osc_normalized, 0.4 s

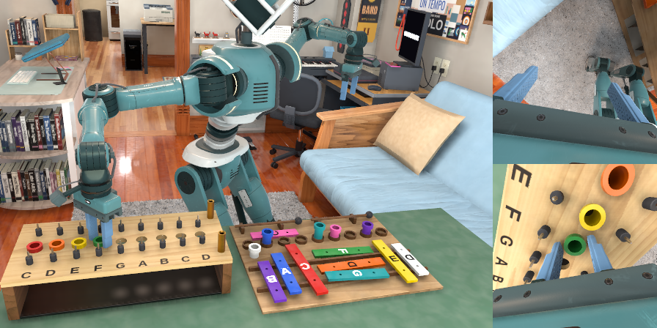R 66 -685 119, 0 -1 -100, -100 6 0, 39. L 283 387 294, 0 0 -100, 0 -100 0, 110. Base. Camera 755 -1245 704, -44 80 -41, 86 51 6

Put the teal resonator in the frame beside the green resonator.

[0.011, 0.014, 0.175, 0.000, 0.000, 0.000, 0.29, 0.000, 0.000, 0.000, 0.000, 0.000, 0.000, -1.00, 0.000, 0.000, 0.000]
